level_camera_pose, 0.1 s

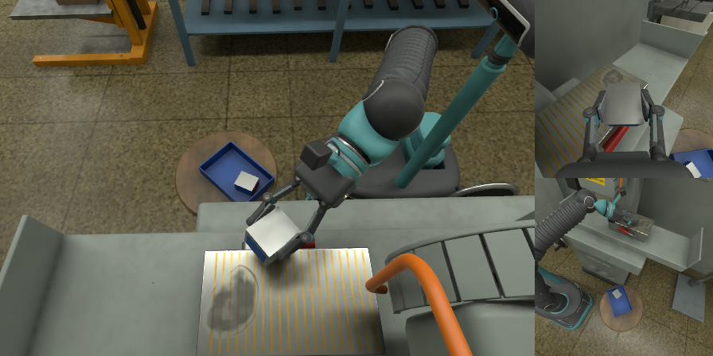R -3 421 138, -69 43 -58, -65 -1 76, 50. Camera 1485, -2 88 48, 100 2 0
R499605284431543442435499576050

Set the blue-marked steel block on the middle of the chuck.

R503606272438543434427500568040
